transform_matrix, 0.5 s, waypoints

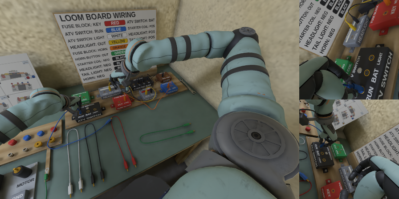R 460 -198 203, 0 0 -100, 94 35 0, 13, tips 15 22 90, 14 57 91, 6 37 62. L 581 -20 65, 8 8 -99, -77 64 -1, 0, tips 9 -31 104, 14 -48 105, 5 -38 53. Base. Head -38 43. Camera 103 -53 547, 51 -45 -73, -61 -79 5
right matrix: -0.349 0.937 0.003 0.460 0.937 0.349 0.001 -0.198 0.000 0.003 -1.000 0.203; gripper: 0.013; thumb: 0.015 0.022 0.090; index: 0.014 0.057 0.091; middle: 0.006 0.037 0.062
left matrix: -0.635 -0.769 0.076 0.581 -0.765 0.639 0.076 -0.020 -0.107 -0.010 -0.994 0.065; gripper: 0.000; thumb: 0.009 -0.031 0.104; index: 0.014 -0.048 0.105; middle: 0.005 -0.038 0.053
base: 0.000 0.000 0.000
head: -0.662 0.751

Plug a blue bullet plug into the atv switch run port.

right thumb: 0.015 0.021 0.090; middle: 0.006 0.037 0.061
left matrix: -0.636 -0.769 0.074 0.582 -0.765 0.640 0.078 -0.019 -0.107 -0.007 -0.994 0.068; thumb: 0.016 -0.061 0.088; index: 0.019 -0.019 0.088; middle: 0.006 -0.038 0.053
head: -0.661 0.751
